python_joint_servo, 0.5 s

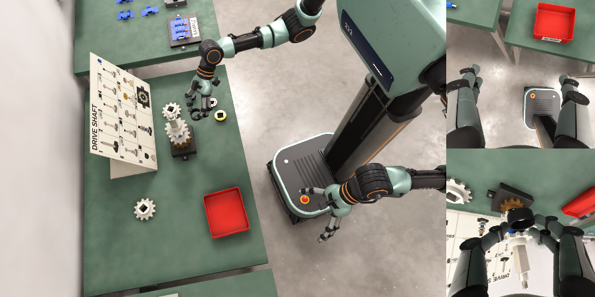R joints 4 12 92 36 -66 -117, 553 -226 152, 48 36 -80, -43 89 14, 34, tips 0 -27 145, 12 29 147, -12 21 145. L joints -39 24 138 9 -68 109, 330 280 203, 50 0 -87, 0 -100 0, 126, tips 0 75 145, 12 -74 147, -12 -74 147. Torso joints 858. Base. Camera 584 381 1155, -7 -39 -92, -94 34 -7
right.servo_j([0.070, 0.216, 1.602, 0.620, -1.154, -2.038])
right.gripper.move(0.034)
right.move_thumb(0.000, -0.027, 0.145)
right.move_index(0.012, 0.029, 0.147)
right.move_middle(-0.012, 0.021, 0.145)
left.servo_j([-0.685, 0.415, 2.412, 0.157, -1.180, 1.900])
left.gripper.move(0.126)
left.move_thumb(0.000, 0.075, 0.145)
left.move_index(0.012, -0.074, 0.147)
left.move_middle(-0.012, -0.074, 0.147)
torso.move(0.858)
base.move(0.000, 0.000, 0.000)

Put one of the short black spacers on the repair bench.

right.servo_j([0.060, 0.179, 1.272, 0.709, -0.879, -2.277])
right.gripper.move(0.019)
right.move_thumb(0.000, -0.019, 0.143)
right.move_index(0.012, 0.019, 0.145)
right.move_middle(-0.012, 0.020, 0.145)
